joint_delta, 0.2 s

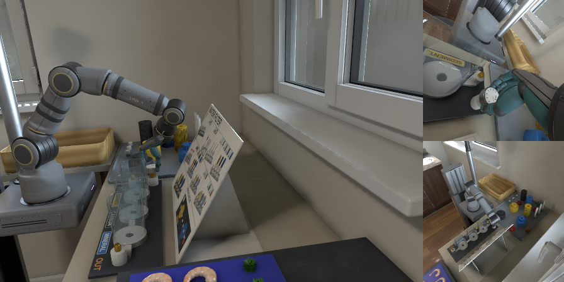R joints 20 30 13 89 11 95 -152, 408 -26 73, 0 0 -100, -80 60 0, 34, tips 13 16 104, 18 62 105, 4 63 105. Torso joints 442. Base. Camera 484 -1009 449, 12 95 -29, 99 -14 -5

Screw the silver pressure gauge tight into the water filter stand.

R546425461608655371689485t502521495i500486497m500492498
